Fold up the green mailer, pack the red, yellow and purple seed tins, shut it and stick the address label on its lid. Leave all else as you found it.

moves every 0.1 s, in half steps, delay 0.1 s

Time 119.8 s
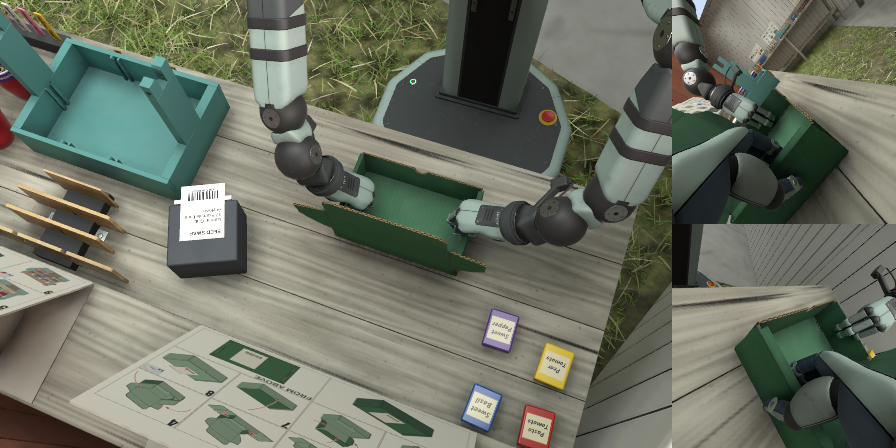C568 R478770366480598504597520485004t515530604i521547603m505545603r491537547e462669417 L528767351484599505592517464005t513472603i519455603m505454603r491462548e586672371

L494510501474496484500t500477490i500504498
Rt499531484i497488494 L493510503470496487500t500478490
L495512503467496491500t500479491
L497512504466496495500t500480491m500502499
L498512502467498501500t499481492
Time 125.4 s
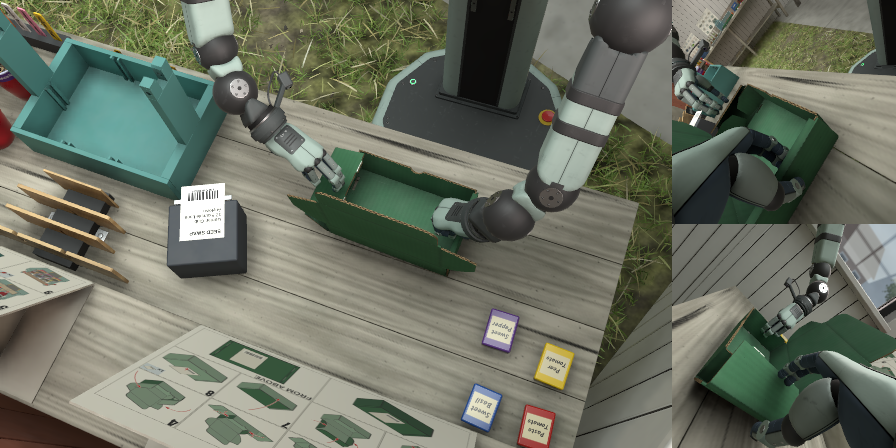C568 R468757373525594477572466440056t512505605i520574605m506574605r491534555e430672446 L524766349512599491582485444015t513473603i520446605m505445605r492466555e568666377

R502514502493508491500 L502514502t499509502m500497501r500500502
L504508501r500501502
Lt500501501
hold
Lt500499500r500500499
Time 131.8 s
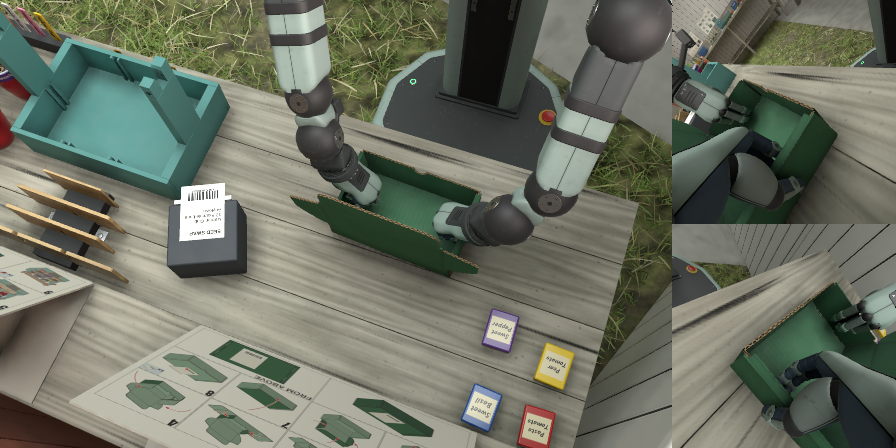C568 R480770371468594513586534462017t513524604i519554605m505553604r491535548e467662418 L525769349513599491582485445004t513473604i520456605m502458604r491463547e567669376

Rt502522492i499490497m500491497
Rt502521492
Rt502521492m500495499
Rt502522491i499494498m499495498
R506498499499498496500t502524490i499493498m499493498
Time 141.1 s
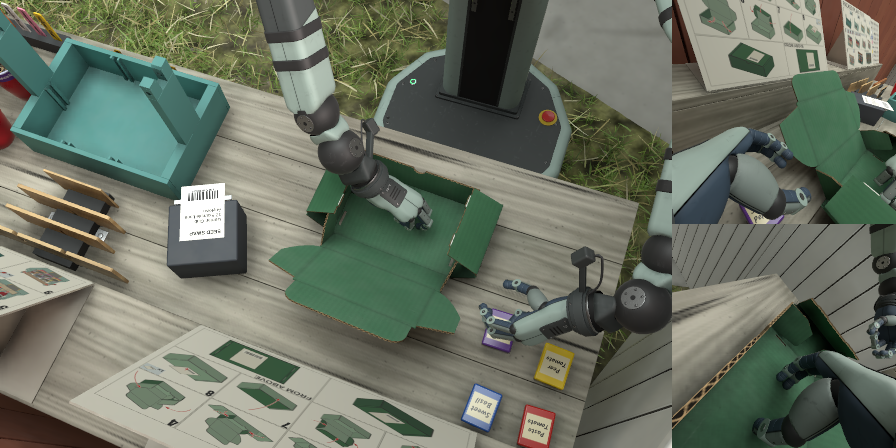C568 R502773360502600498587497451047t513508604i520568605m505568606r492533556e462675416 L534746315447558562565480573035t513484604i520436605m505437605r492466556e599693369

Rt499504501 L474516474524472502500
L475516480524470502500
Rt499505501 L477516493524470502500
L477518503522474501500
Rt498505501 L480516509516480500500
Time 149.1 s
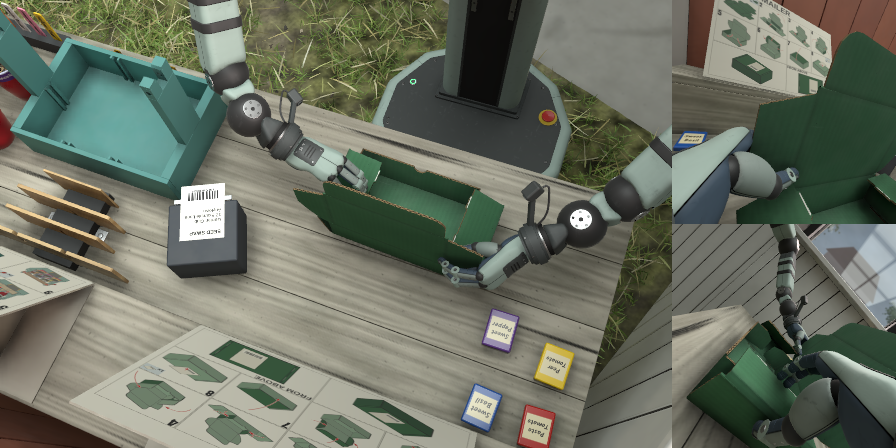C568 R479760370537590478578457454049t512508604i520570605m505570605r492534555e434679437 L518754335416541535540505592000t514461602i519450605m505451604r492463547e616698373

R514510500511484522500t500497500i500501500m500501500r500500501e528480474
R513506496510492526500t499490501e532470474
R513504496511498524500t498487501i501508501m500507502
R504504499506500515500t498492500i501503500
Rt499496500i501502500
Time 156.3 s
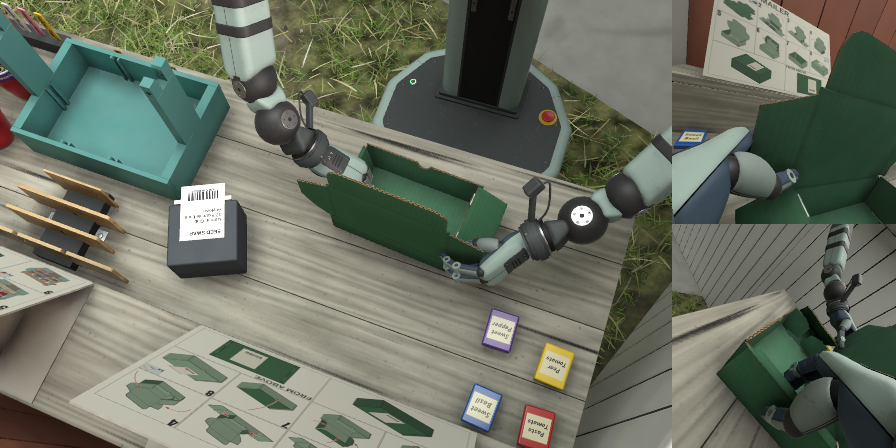C568 R481767372505600497591494458013t512521605i519547603m505547603r491538549e447668427 L518754336416541535540504592000t513462603i519451605m505452604r492463547e617697373

R508514501516500529500i500502500m500502500
R506514499514500528500t501498499i500504500m500504500e548490475 L503512505
R504510499512500528500t501498499i500504500m500505500r500500499
R504508501512500526500i500504500 L503510507
R502508500511500524500
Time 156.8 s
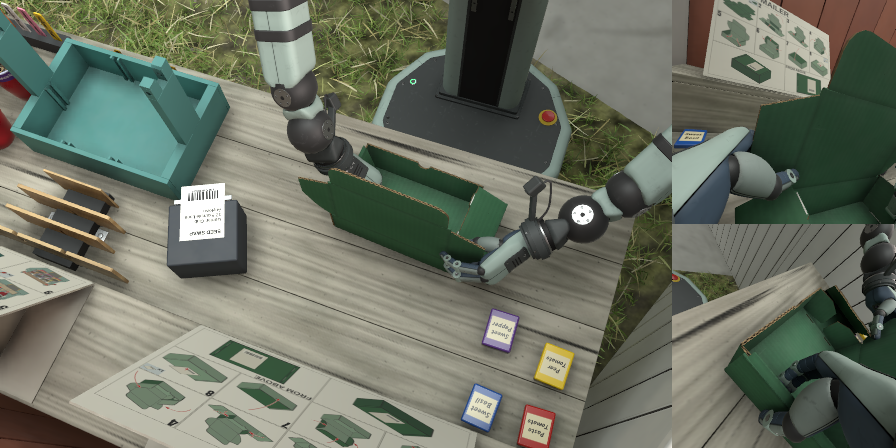C568 R482771373478597510588524459021t512518604i519552603m505552603r491538549e461663420 L518754337416541535540505592000t513462603i519451605m505451604r492463547e617697373

R502504500506500515500t501507500i501503502m500502502r500496506
R500500502503500507500t501517497i500497500m500497500r500496505
Rt502528492i499491498m500491497r500497502
R504500501t502528490i499487495m500487494r500500498
Rt501518494i499492497m500491496
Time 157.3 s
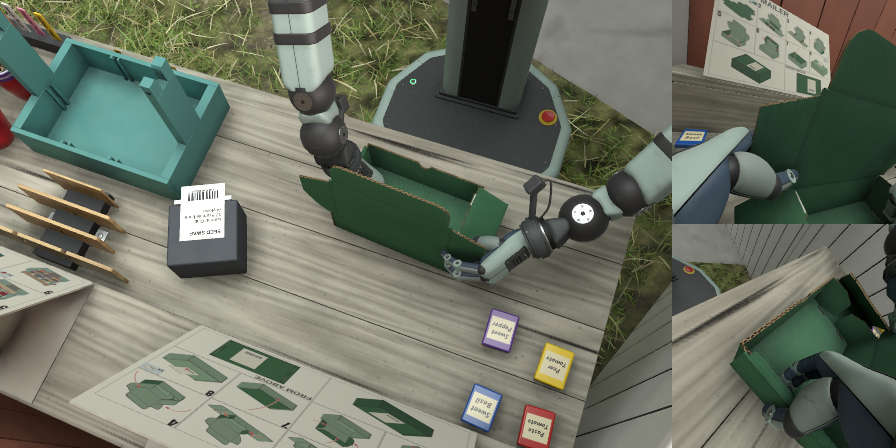C568 R481771373469594515585535460010t514527603i519550603m505549602r491534552e468662417 L519754337416541535540504592000t513462603i519451604m505451604r492463547e618697374

Rt499509497i500499500m500498500r500500498
Rm499497500r500500498
Rt501520492i499495498m499493497
Rt501525489i499492497m499491496r500501498
Rt502527488i499490497m499489495r500501498
Ri499492497
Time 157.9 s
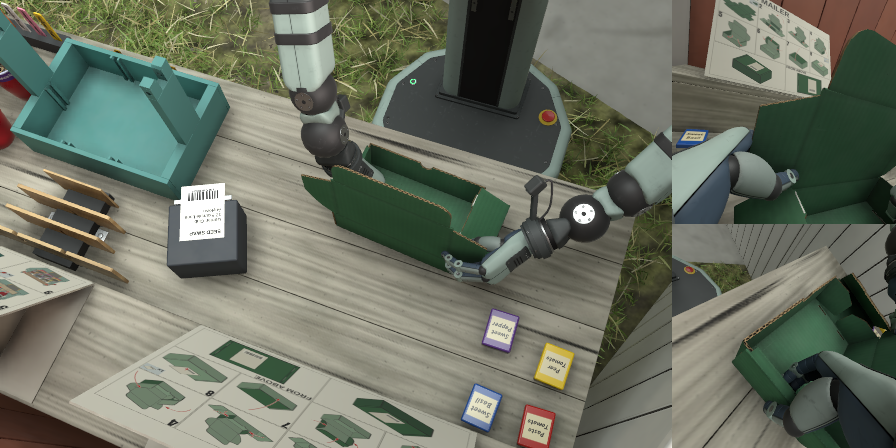C568 R481771373468594515585535460006t514528603i518546602m505546602r491535549e468662417 L519754337416541535540504592000t512462603i519452604m505452604r492463547e618697374

Rt502528488r500501499
Rt502528487i499493497m503489494r500501499
R503500496496500499500t501527488i500494498
R502500500486502498500t501525489i500495498m503490495
R499500504477502495500t499523490m502491495
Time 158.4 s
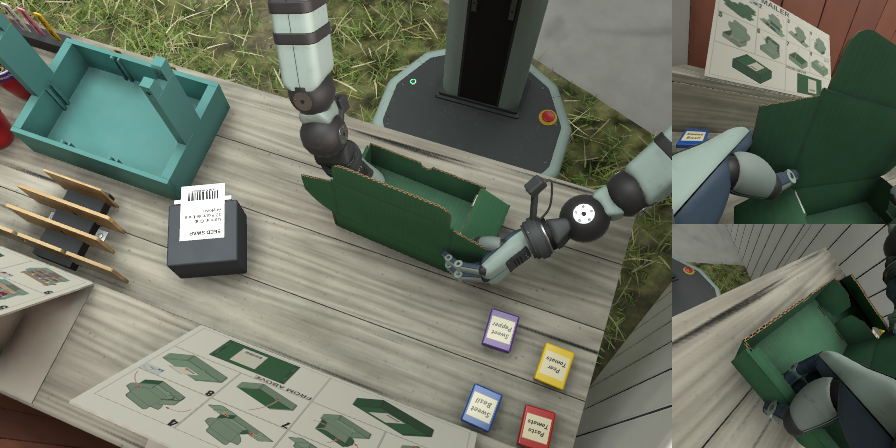C568 R481771373469594514585534460005t514527603i519545603m503546602r491536547e467662418 L519754337416541535540504592000t512462603i519452604m505452604r492463547e618697374

R499502504468500495500t499522491i499496498
R500502502464498497500t499521492m500493496 Li498510496
R498504502464498499500i499497499m499494497
R496506501462498500500i500499500m499496498
R494506501462498500500t498523491r500499499
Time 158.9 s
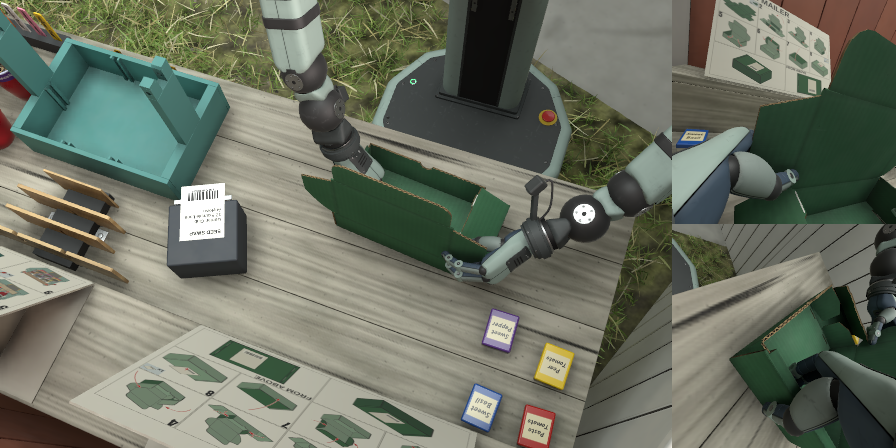C568 R481771373471595488586520453004t514526604i519543602m505543601r491538548e462659421 L519754337416541535540505592000t512462603i519452604m505451604r492463547e618697374

R494508501463498503500m500498499
R494508501463498505500t497523491r501499499 L501512504501500496500
R492510499463498507500r501499499
R492510499465498507500t496523491i500501500r501499499
R494510499465498505500r500499499 L499512504
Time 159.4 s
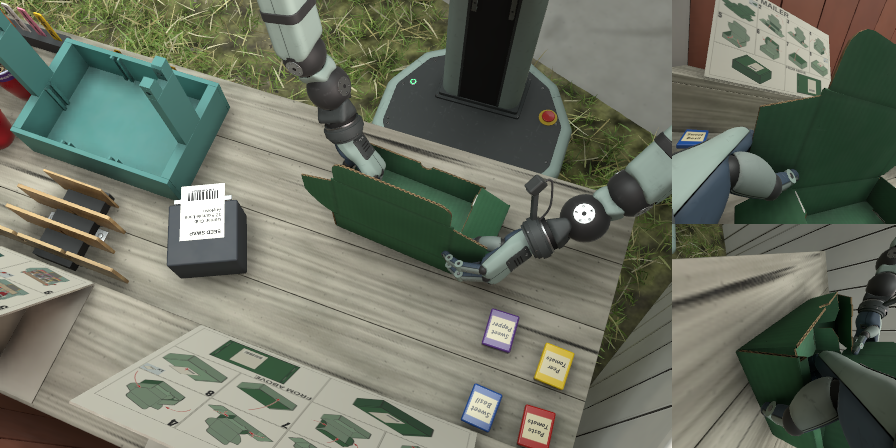C568 R481771372466585459587512452005t514525604i519544602m505543601r491539550e458662422 L519754337416541535540505592000t512462603i519452604m505452604r492463547e617697374

R496512499467498505500r500499499
R496514499469498506500i499497499r500499499
R496516499477498505500t502522492r500499499
R496514499485500504500
R496514497490502501500t502521492
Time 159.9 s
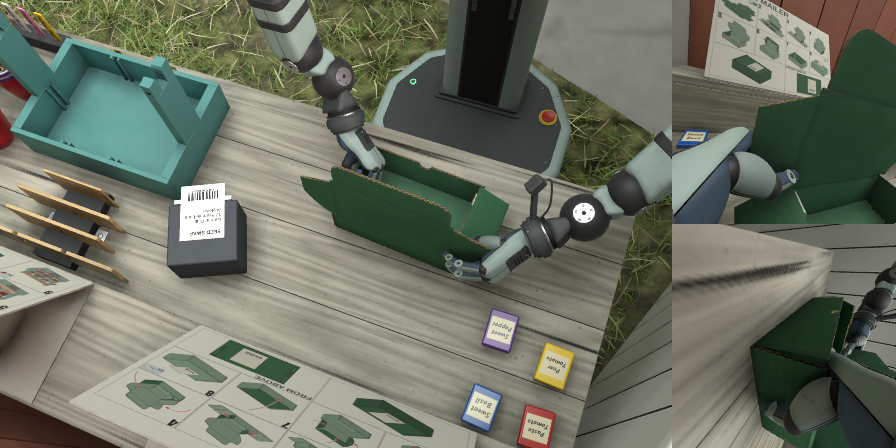C568 R480772372463571440588506453004t513527603i519544602m505543602r490541553e453670422 L519754337416541534540505592000t512462603i519452604m505452604r492463547e617697374

hold
hold
R498512500t501516494i500498499m500498499r500499500
R498508500t500506499i500499500m500499500
R498506500t500499500i500501500m500501500r500500499
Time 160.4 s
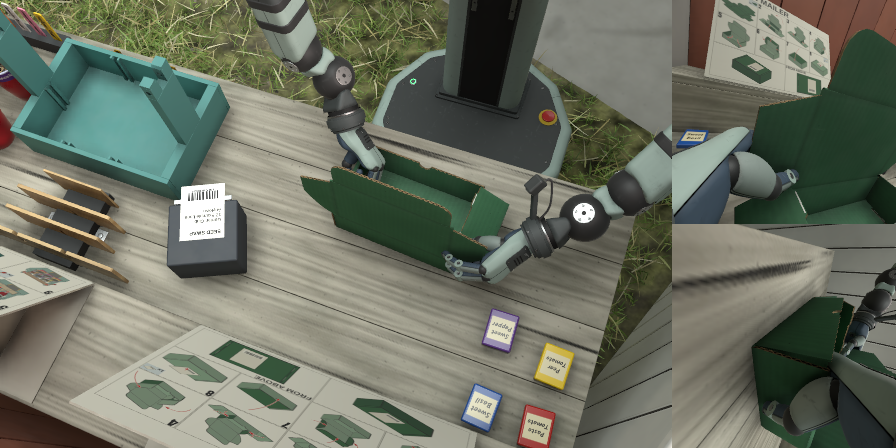C568 R480772372462570439588506452004t514527603i518544603m505544602r490541553e453671422 L519754337416541534540505592000t512462603i519452604m505452604r492463547e617697374

R500502500r500500499
R500500502t500499500i500501500m500501500
R500498502i500501500m500501500
R500490502503498496500t500498500i500504500m500504500r500499500
R500482502509496493500t499494500i500510501m500511501r501497501
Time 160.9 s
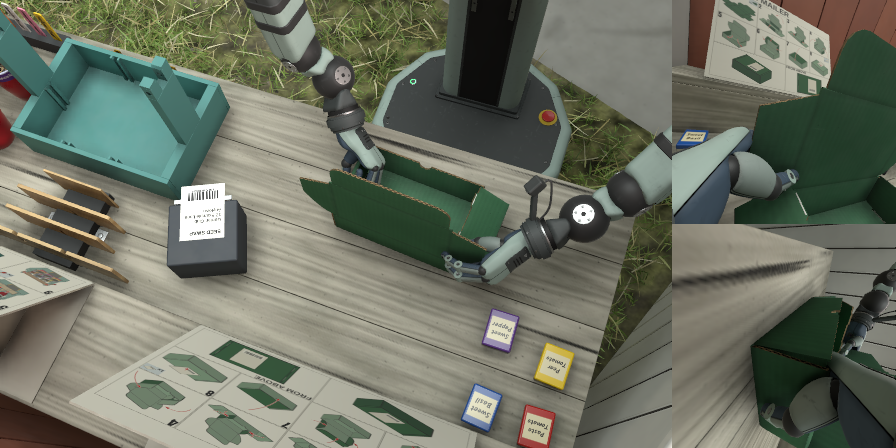C568 R480771372463570439588505453009t514524604i519546603m505546602r490541553e452671422 L519754337416541535540505592000t512462603i519452604m505452604r492463547e618697374

R496474499513496492500t499489500i501517502m500518502r501494502
R496470499516498490500t499487500i501521501m500518502r501495500
R498468500516500488500t499491501i501520500r501496500
R498470500516498490500t499496500i500515499m500506501r501498501
R498480500511498494500
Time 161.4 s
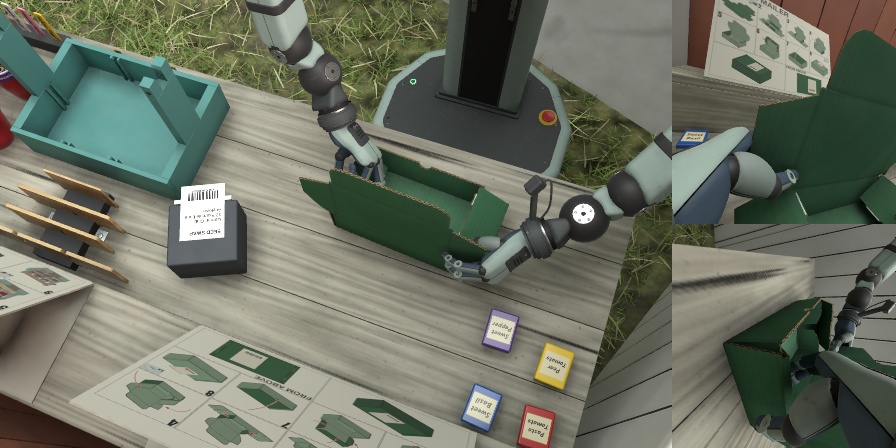C568 R480764372471581448590503456046t513511604i520572605m505566605r491535554e453661426 L519754337416541535540505592000t512462603i519452604m505452604r492463547e618697374

Rr500499501
R500500502500500500500i500497501
Ri500491501
R500500500500500498500i500495501
R502500498510498489500i500493500e489504504
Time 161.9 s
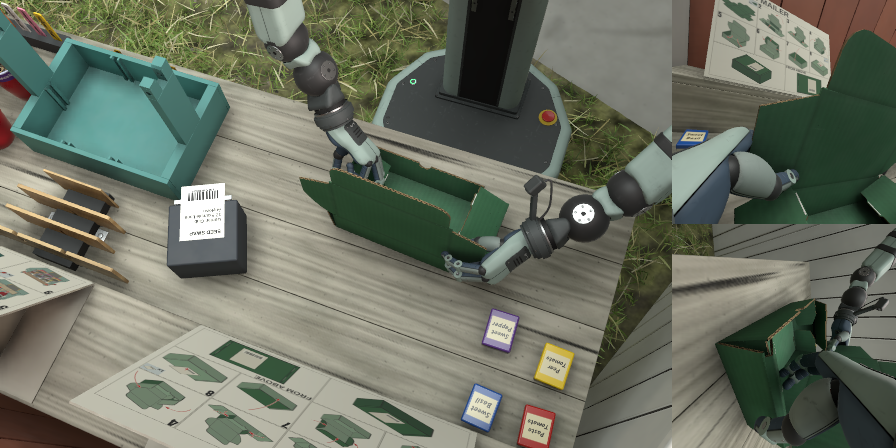C568 R480763372473583451590503456048t512511604i520576605m505568605r492534555e454657427 L519754337416541535540505592000t512462603i519452604m505452604r492463547e618697374

R502500498519498483500t500503500i500498500m500499500
R500498498523498479500t501508500i500496501m500496500r500500499
R500498498524496477500r500500498
R502498498524496477500t500498500i501496500m500501500r500500501
R504500499524496477500r500500501
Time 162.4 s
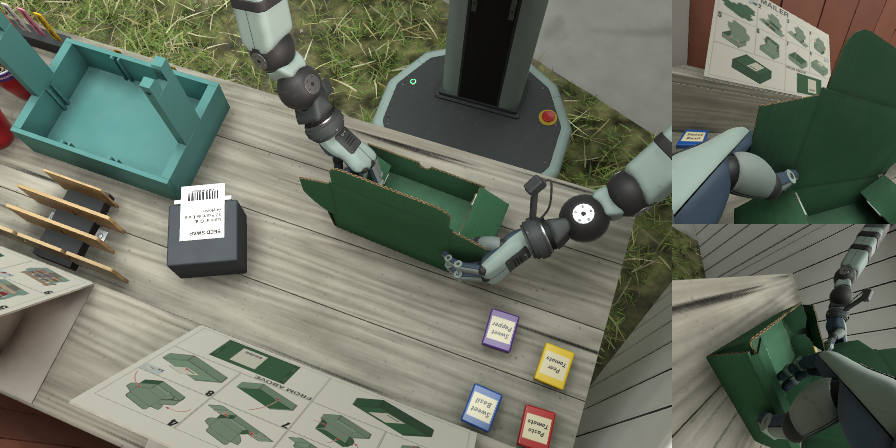C568 R481763371490594466591495458039t513515604i519570606m505564605r492534554e451659428 L519754337416541534540505592000t512462603i519452604m505452604r492463547e618697374

R505500497524496475500t500495500
R503500496524498475500m500501500
R500500498524498477500
R502500498521496479500
R502500500514498488500
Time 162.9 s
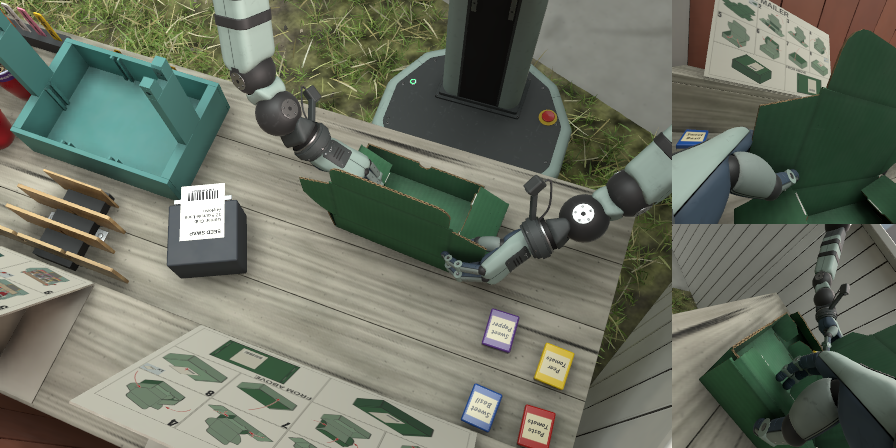C568 R483763371512599489590484459046t512509604i520567605m505567605r492534556e447665428 L519754337416541534540505592000t512462603i519452604m505452604r492463547e618697374

Rt501502501
Rt501503501
hold
R500500500t501508500i499497500m500497500
R502504498505500509500t502519497i499491499m500492498r500500498 Lt500487494i499510495m500508496
R506512499509500520500t503530492i498486497m500486496
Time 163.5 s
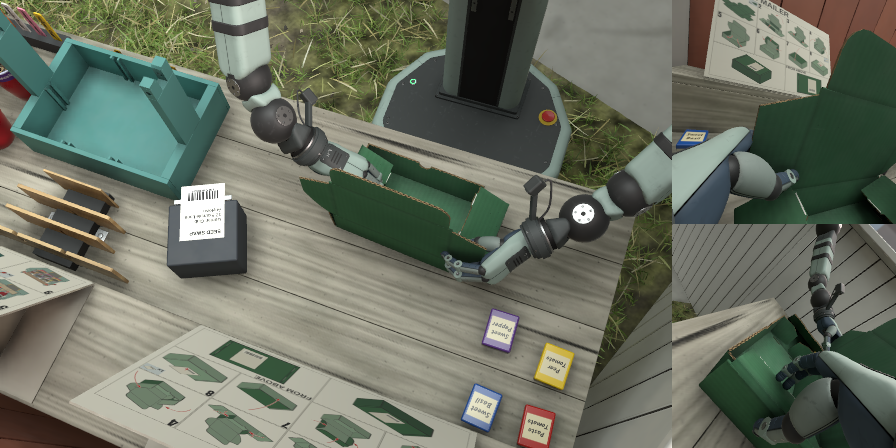C568 R483763371515599493589483458046t512509605i520567605m505567605r492534556e447668428 L519754337416541534540505592000t512462603i519452604m505452604r492463547e618697374

R506518499512500528500t503531490i499485497m499486495r500500497
R506520499513500532500t502531489i499487497m499488496
R507520497513500532500t501527490i499488497m500490497r500500498 Lm500507497
R508522497514498528500i499490498m500492499r500500498
R509524495512498526500t502524491i499492498m500494500r500500498
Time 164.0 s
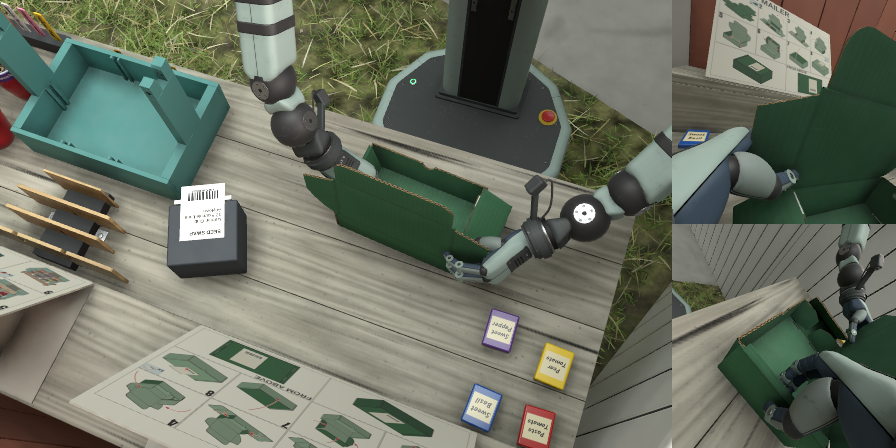C568 R482766372493600503590508457013t514526602i519552603m504551600r492534553e459662422 L519754336416542534539505592000t512462603i519452603m505452604r492463547e618697374

R508524497512500526500t501520493i500497500m500498501r500501498
R508522499511500522500t500513496i501502501m500503502r500501498
R506522499508498515500t500507498i501506502m500506503
R504514499505498509500t500503499i501507502m500507503r500501498
Rt499500500i501506502m500506502
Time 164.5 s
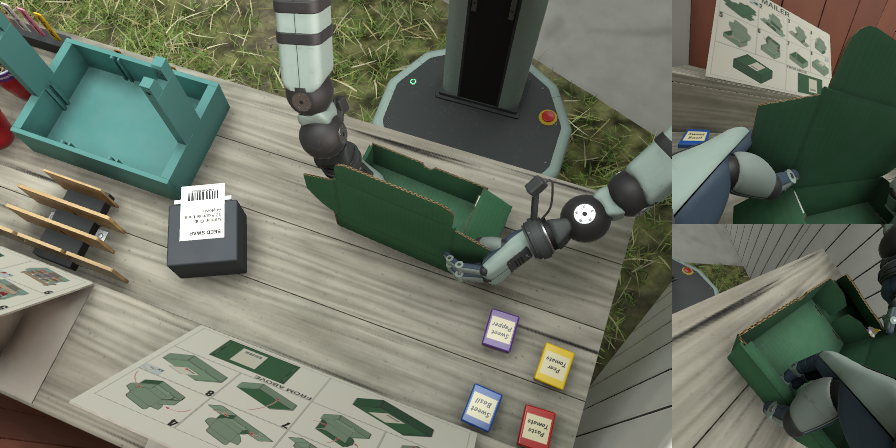C568 R481770372469594515585535460008t514527603i519547602m505548602r492535548e472662416 L519754336416542534540505592000t513462603i520452603m506452604r492463547e618697374

Rt499499501i500504502m500505502
Rt500498501i500503501m500504501r500500501
Rt500498501r500499502
Ri500502500m500502500r500499503
R500502502r500499503
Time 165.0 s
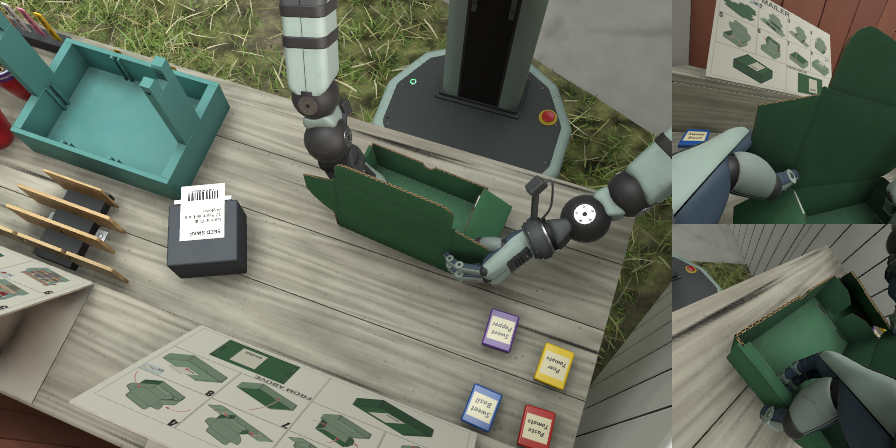C568 R482771371467593515585536461021t513521604i519555605m505555604r492535548e473662416 L519754336416542534540505592000t513462603i520452603m506452604r492463547e618697374

Rt501504499i500498500m500499500
Rt502510498i499495499m500496499 Lt501487494
Rt503520494i499489497m500492497r500501499
Rt503528489i498485494m500488495r500501498
Rt503526489
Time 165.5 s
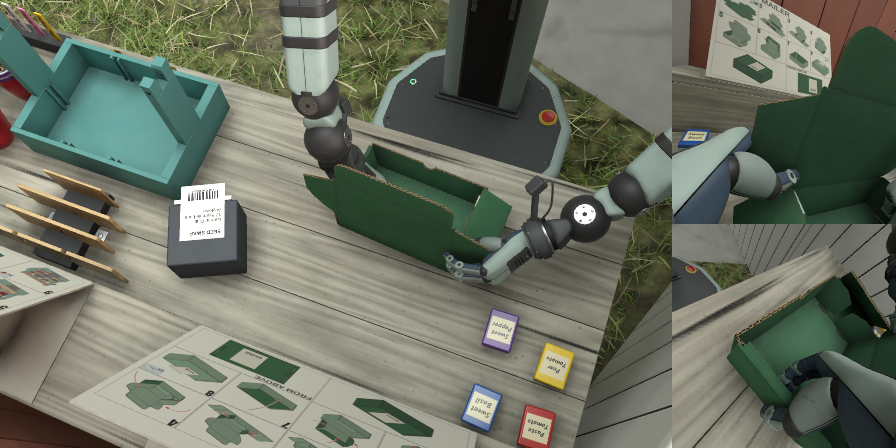C568 R482771371467593515585536461015t514524603i519553604m505553603r492535551e473662416 L519754336416542534540505592000t513462603i520452603m506452604r492463547e618697374

Rt502525489i499489495m500491497r500501498
Rt502525489i499489496r500501498
hold
R504500501498500498500t502524490i499491497
R502500500486504496500t501519493i500494498m499496499
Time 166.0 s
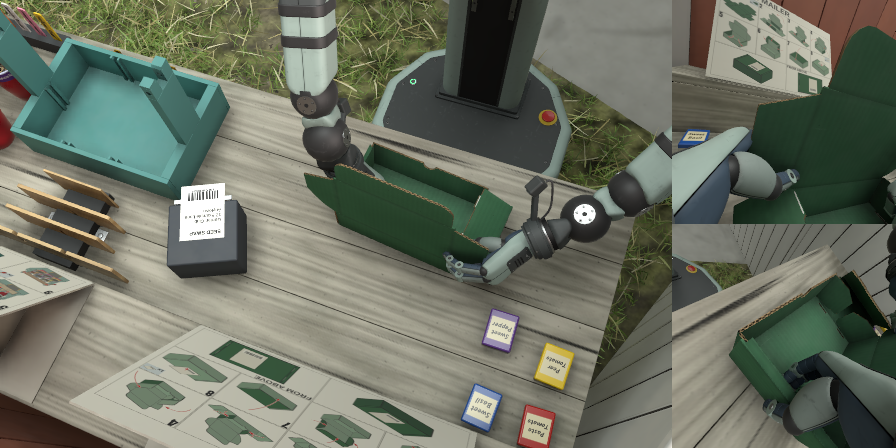C568 R481771372467593515585536461005t515528603i518546602m505547602r492536548e473662416 L519754336416542534540505592000t513462603i520452603m506452604r492463547e618697374

R498498500475506492500t500515495i500495498m499498500
R498500500469504491500t500513496i500496499m500499500
R496502501465500491500t500511497i499497499m500501501
R495502503462498494500t499511497i500499500m500502501
R493504503462496496500t498511497i500501500 Lt501486494i498509497
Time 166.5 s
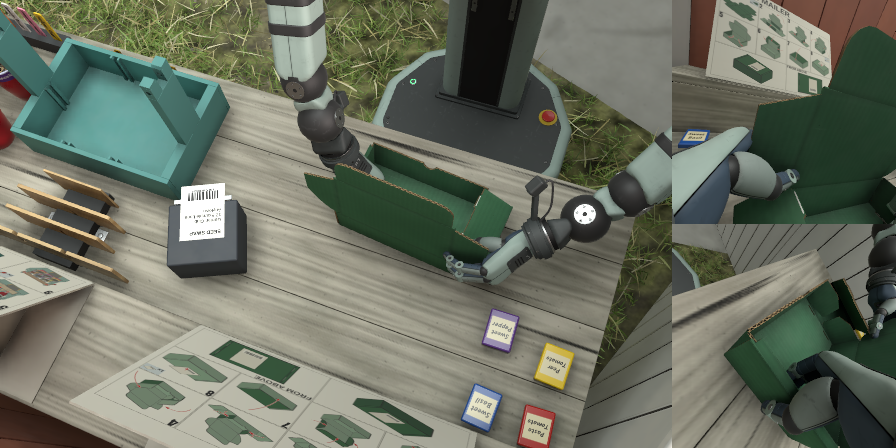C568 R482771371473596496586522453007t516526604i519545603m505546602r491538548e467659419 L519754336416542534540505592000t513462603i520452603m506452604r492463547e618697374

R492506503462496498500r500499499e458516512
R492508503462496500500t497512496
R492510503461496502500m500501500
R492510503463496503500t497513496i499500500
R492512503465496505500r500499499
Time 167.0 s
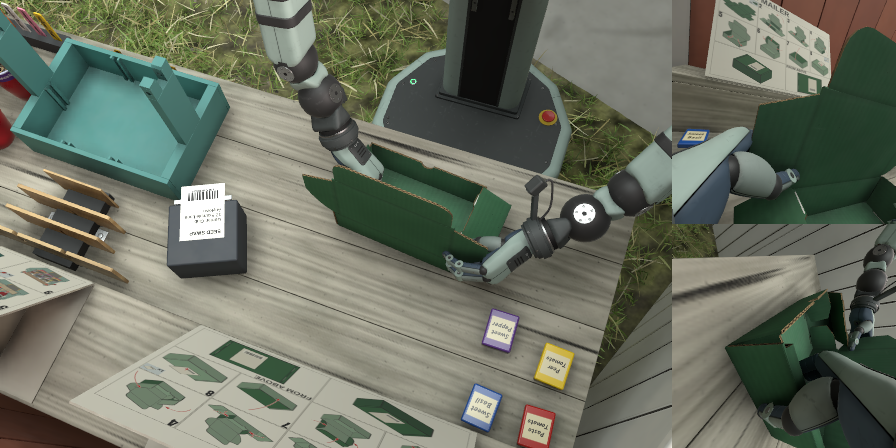C568 R482771370473589463588507453013t517522605i519547603m505548603r491538549e459661422 L519754337416542534540505592000t513462603i519452604m506452604r492463547e618697374

R490514503463496507500
R492516503465496507500i501500500
R493520505469498508500t497515497r501499499
R493524507477500507500i501500500r501499499
R495524507485500504500t498514497r501499499
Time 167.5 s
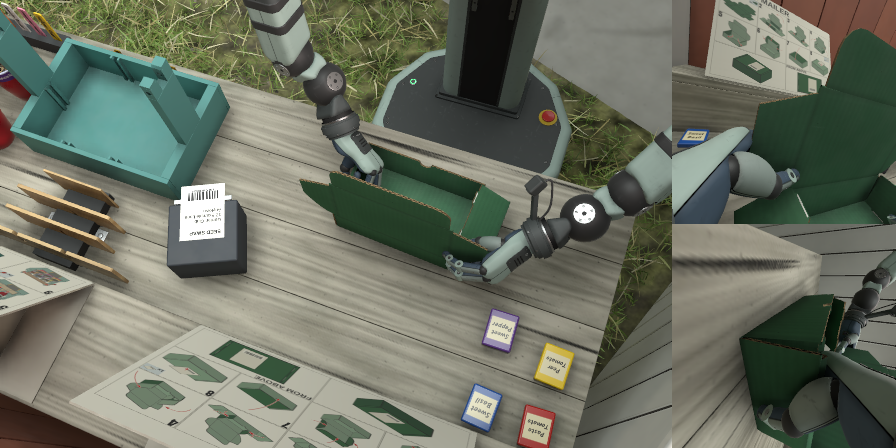C568 R481771369470573438590500456015t516521605i519548603m505548603r490539551e453670422 L519754337416542534540505592000t514462603i519452604m506452604r492463547e617697374

Rr500499499
R493518503494502499500t500513497
Rr500499499
hold
hold
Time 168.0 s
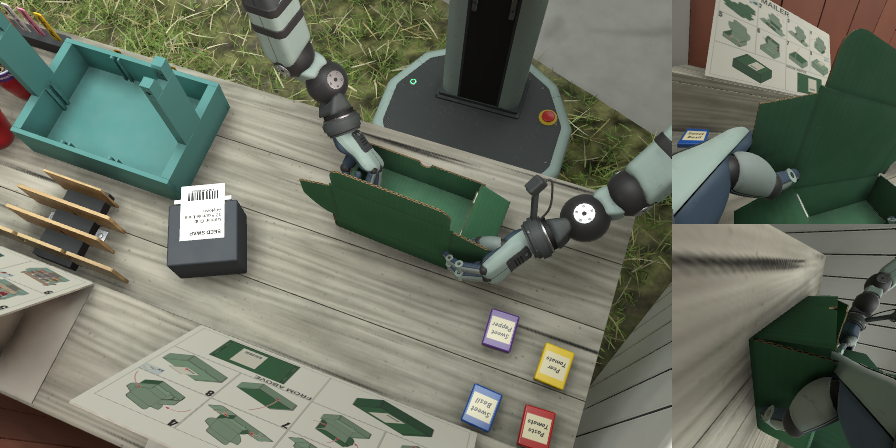C568 R481771370468570436590500456013t514522604i519548603m505548603r490540552e452673422 L519754337416541534540505592000t514462603i519451604m506452604r492463547e617697374

hold
hold
hold
hold
hold
hold
hold
hold
hold
hold
hold
hold
hold
hold
hold
hold
Lt501485493i499509496m499506498
hold
hold
hold
L497508504
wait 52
Li498508497m499507497
hold
hold
hold
hold
hold
hold
hold
hold
hold
hold
hold
hold
hold
hold
hold
hold
hold
hold
hold
hold
hold
hold
hold
hold
hold
hold
hold
hold
hold
hold
hold
hold
hold
Lt500485493i499508497
hold
hold
hold
hold
hold
hold
hold
hold
hold
hold
hold
hold
hold
hold
hold
hold
hold
hold
hold
hold
hold
hold
hold
hold
hold
hold
hold
hold
hold
hold
hold
hold
hold
hold
hold
hold
hold
hold
hold
hold
hold
Li499507497
hold
hold
hold
hold
hold
R495512503496500499500t501521493i499497499m500497498r501498500
R495508503t503531487i498492497m500492496
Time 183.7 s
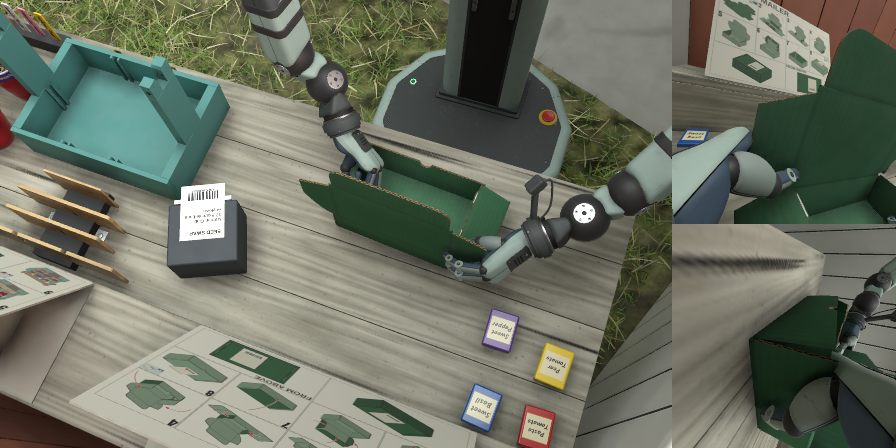C568 R481771370468570436590500456013t514522604i519548603m505548603r490540552e452673422 L519754337416542535540504592000t514461603i520451604m506451604r492463547e617697374

R496504501496500497500t503533485i498491496m500491495
R496500501i499493497m500494497r500498499
R496500501496500497500i500496498m500497499
Rt503532485i500498499m500499500
hold
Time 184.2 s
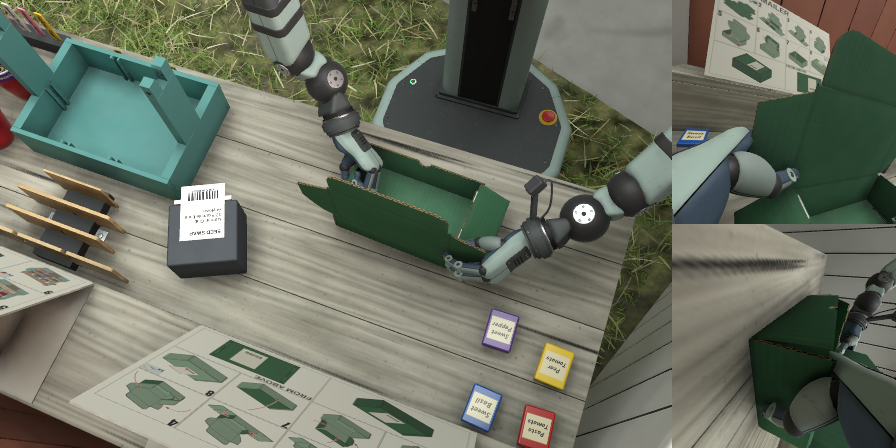C568 R480771370467570437589501455004t513525604i518541601m505542600r491541553e453671422 L519754337416542535540504592000t514461603i520450604m506451604r492463547e618697374

Rm499498499
hold
hold
R500504500497500495500t503529487i500498499m500499499
R500508500494502499500t503527488i500499500
R500510502494502501500t502527489m501500500
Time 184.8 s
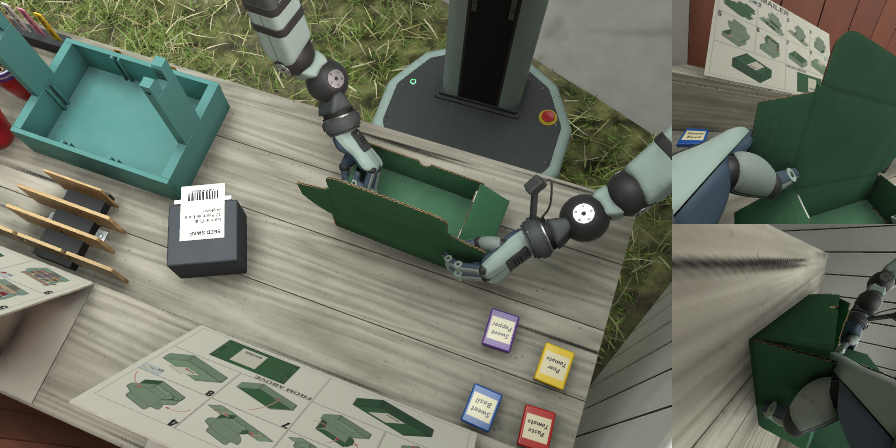C568 R480771370467570437589502455004t513525604i518542601m504542600r490541553e453672422 L519754337416542535540504592000t514461603i520450604m506451604r492463547e618697374

R500514502493504503500t502526489i500500501
R500516502493504505500t502525490
R502520502493504505500t502524490i500499499
R502520502t502523491
hold
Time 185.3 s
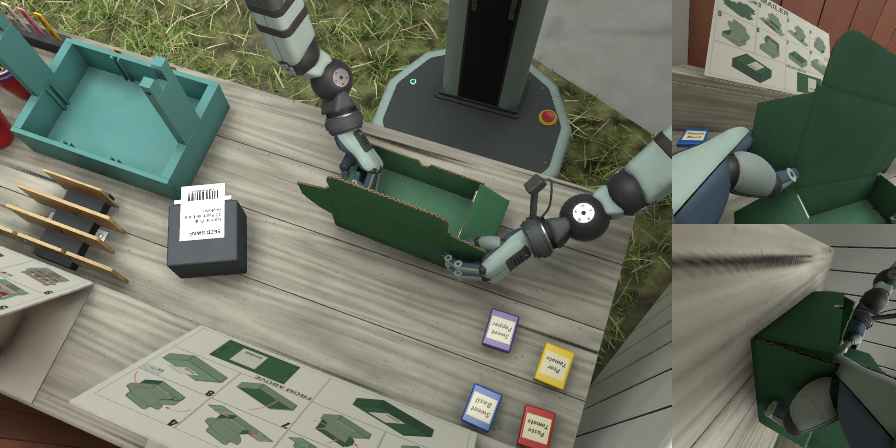C568 R479771370463568437588504452004t514526603i518543602m505543601r490541553e454672421 L519754337416542534540504592000t514461603i520450604m506451604r492463547e617697374

Rm500499500
hold
hold
R500518502490496497500
R497518504489490490500
R495518503486486488500i500499500
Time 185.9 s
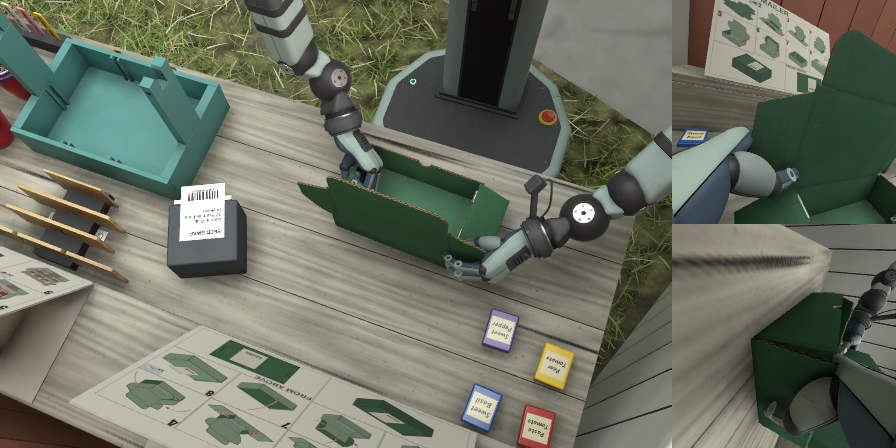C568 R480771370465568436589502454005t514525604i518543602m505543601r490541553e453672421 L519754337416542535540504592000t514461603i520450604m506451604r492463547e617697373

R493516505484484487500
R491518505487488492500t502526490
Lt498485493m499506498
hold
hold
R495512503497494495500t503533486i499495498m499496498
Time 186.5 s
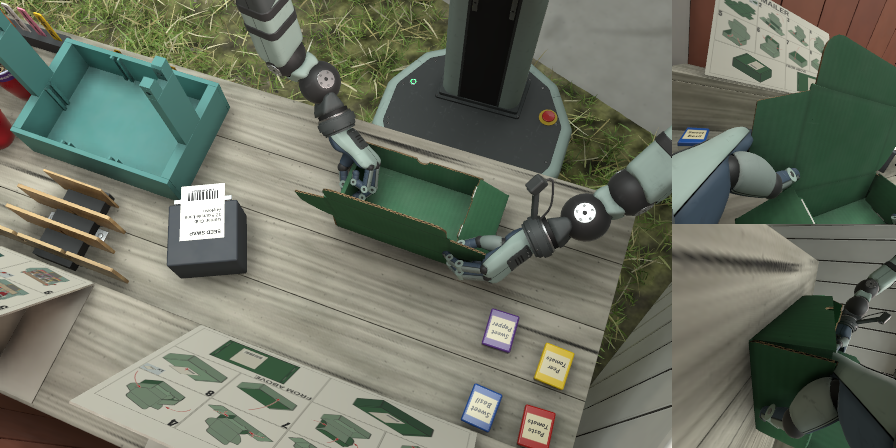C568 R480771370474568432591495460009t513522604i519544602m505543601r490541553e450675422 L520754337416541535540504592000t514462603i520450604m505452604r492463547e617697374

R495506503503494492500t503535484i499494497
R498502500506496489500m499496497
R498496500506496487500t505535484m500497498
R500496500503496490500i500499499m500498499
Rm500499500
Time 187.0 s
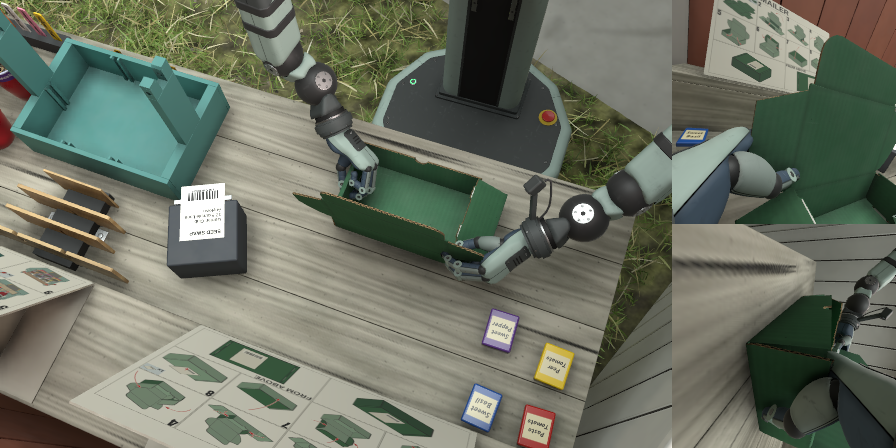C568 R480771370475574437591496459005t511523604i518540601m504541600r490542553e451671423 L519754337416542535540504592000t514462603i520450604m505453604r492463547e617697374

Ri500499500
Rt507535483
hold
hold
R502504500496504501500t506535484
R504508501494510511500
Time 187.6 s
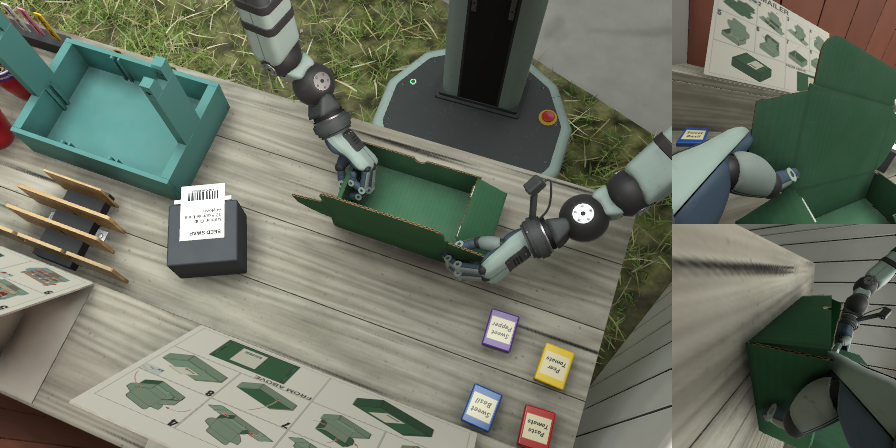C568 R479771370477575438592496460005t512523604i518541601m504541600r490542553e451671423 L519754337416542535540504592000t514461603i520450604m505453604r492463547e618697374

R506508501494514513500m500498499
R506510499498516514500i499497498
R506512499500518514500t506531485m500496498
R504514499502518516500t505530485i499495497
R503514496502520516500t504529485 Lt499487493m499510496
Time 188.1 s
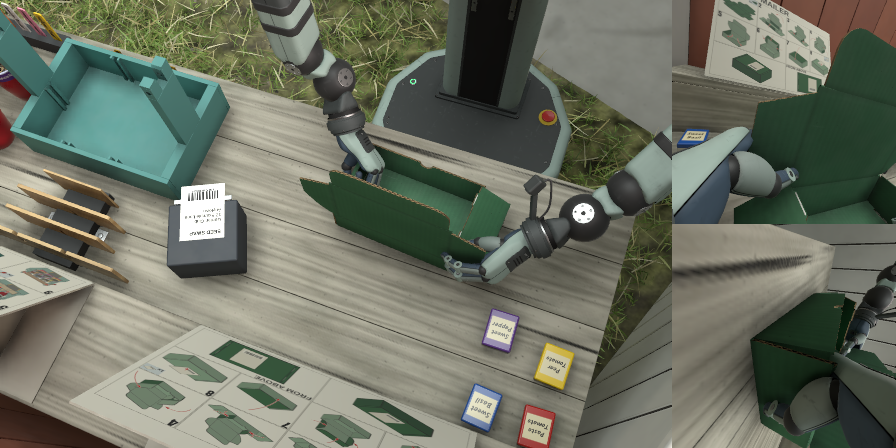C568 R480772371460569440586507450003t513527603i518543602m504544601r490541553e458669419 L519754337416542534540505592000t513460603i520450604m505450605r492463547e617697374

R499514496502522516500e528504486
R497514495500518514500m500494497
hold
hold
Lt501489495i499508498m500512495
